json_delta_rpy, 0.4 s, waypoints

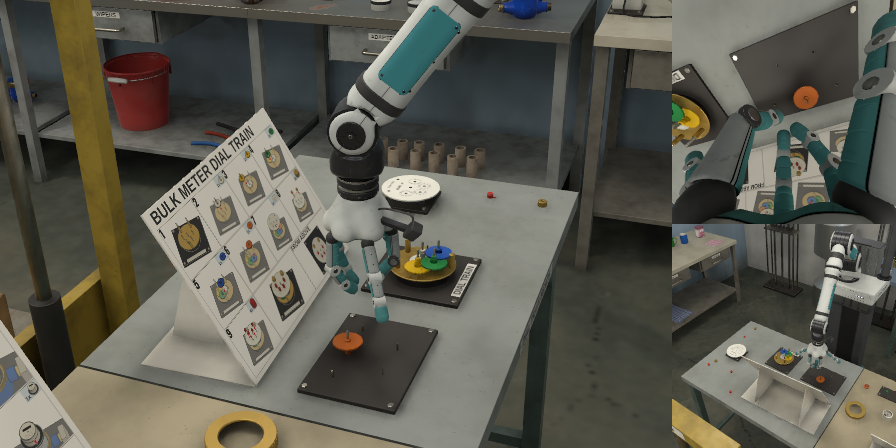R 611 118 115, -1 0 -100, 95 31 -1, 15, tips 0 -15 147, 113 -37 129, 10 13 146, -9 12 147, -113 -37 129. Base. Camera 148 1213 852, 37 -80 -47, -92 -40 -4

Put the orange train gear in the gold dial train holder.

{"arm": {"position": {"x": 7.9, "y": 40.0, "z": -15.6}, "rotation": {"roll": 0.1, "pitch": -0.5, "yaw": -8.9}, "grip": 0.10, "thumb": {"thumb_x": 0.0, "thumb_y": 0.1, "thumb_z": 0.0}, "index": {"index_x": -0.1, "index_y": 0.1, "index_z": 0.1}, "middle": {"middle_x": -0.2, "middle_y": 0.8, "middle_z": 0.2}, "ring": {"ring_x": 0.0, "ring_y": 0.2, "ring_z": 0.0}, "little": {"little_x": 0.7, "little_y": 0.1, "little_z": 0.7}}}
